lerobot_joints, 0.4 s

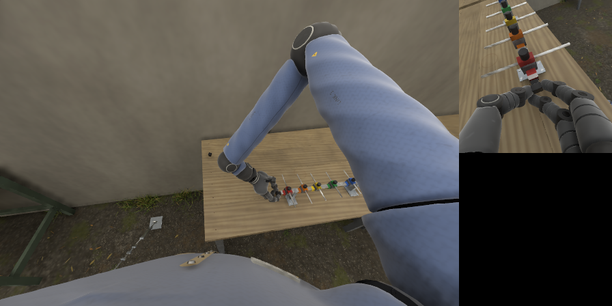R joints 100 -8 -144 118 -76 2 38, 522 -170 84, 8 -67 -74, -98 10 -20, 1, tips 0 -16 176, 15 19 178, -15 -4 174. Torso joints 860. Base. Camera 134 10 831, 63 10 -77, 16 -99 0
{"j1.pos": 100.5, "j2.pos": -7.6, "j3.pos": -143.6, "j4.pos": 118.1, "j5.pos": -75.9, "j6.pos": 1.5, "j7.pos": 37.9, "grip.pos": 0, "thumb_x.pos": 0.0, "thumb_y.pos": -15.7, "thumb_z.pos": 175.7, "index_x.pos": 15.2, "index_y.pos": 18.6, "index_z.pos": 178.3, "middle_x.pos": -15.2, "middle_y.pos": -3.8, "middle_z.pos": 174.1, "t1.pos": 859.5, "forward.pos": 0.0, "left.pos": 0.0, "turn_left.pos": 0.0}

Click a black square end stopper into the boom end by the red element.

{"j1.pos": 100.6, "j2.pos": -6.9, "j3.pos": -144.1, "j4.pos": 118.3, "j5.pos": -75.8, "j6.pos": 1.0, "j7.pos": 37.5, "grip.pos": 0, "thumb_x.pos": 0.0, "thumb_y.pos": 4.5, "thumb_z.pos": 166.7, "index_x.pos": 15.2, "index_y.pos": -8.3, "index_z.pos": 166.2, "middle_x.pos": -15.2, "middle_y.pos": -17.1, "middle_z.pos": 165.8, "t1.pos": 859.5, "forward.pos": 0.0, "left.pos": 0.0, "turn_left.pos": 0.0}
